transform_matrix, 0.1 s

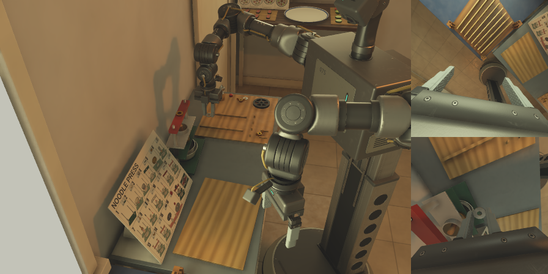R 418 -431 225, 0 0 -100, -77 63 0, 27. L 517 391 471, 0 0 -100, 0 -100 0, 110. Base. Camera 831 888 1168, -22 -76 -61, -95 31 -4
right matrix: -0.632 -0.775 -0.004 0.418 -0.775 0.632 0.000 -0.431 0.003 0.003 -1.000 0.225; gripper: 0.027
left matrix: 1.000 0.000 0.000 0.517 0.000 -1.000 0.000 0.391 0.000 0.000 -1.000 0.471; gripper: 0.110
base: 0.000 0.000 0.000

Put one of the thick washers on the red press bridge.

right matrix: -0.632 -0.775 0.001 0.470 -0.775 0.632 -0.003 -0.410 0.002 -0.002 -1.000 0.248; gripper: 0.000
